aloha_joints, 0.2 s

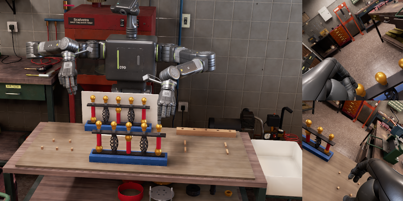R joints 99 60 -80 116 74 -77 60, 468 -221 1136, 1 14 -99, 100 0 1, 37, tips 15 20 124, 24 73 125, 6 73 125, -10 40 66, -21 39 59. L joints 97 38 -97 77 60 -49 56, 675 199 1087, 24 -10 -97, -97 -2 -24, 0, tips 21 -44 80, 17 -50 125, 6 -44 74, -10 -40 66, -22 -39 60. Torso joints 343. Base. Camera 2193 250 1755, -93 -6 -35, -7 100 3
[1.697, 0.658, -1.688, 1.348, 1.050, -0.854, 0.975, 0.00, 0.021, -0.044, 0.080, 0.017, -0.050, 0.125, 0.006, -0.044, 0.074, -0.010, -0.040, 0.066, -0.022, -0.039, 0.060, 1.719, 1.051, -1.395, 2.022, 1.285, -1.343, 1.047, 0.39, 0.015, 0.020, 0.124, 0.024, 0.073, 0.125, 0.006, 0.073, 0.125, -0.010, 0.040, 0.066, -0.021, 0.039, 0.059, 0.343, 0.000, 0.000, 0.000]

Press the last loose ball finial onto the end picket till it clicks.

[1.681, 0.648, -1.699, 1.332, 1.063, -0.860, 0.962, 0.00, 0.021, -0.044, 0.080, 0.017, -0.048, 0.125, 0.006, -0.044, 0.074, -0.010, -0.040, 0.067, -0.023, -0.039, 0.061, 1.721, 1.047, -1.394, 2.017, 1.286, -1.345, 1.045, 0.39, 0.015, 0.021, 0.124, 0.024, 0.073, 0.125, 0.006, 0.073, 0.125, -0.010, 0.040, 0.065, -0.021, 0.039, 0.059, 0.342, 0.000, 0.000, 0.000]
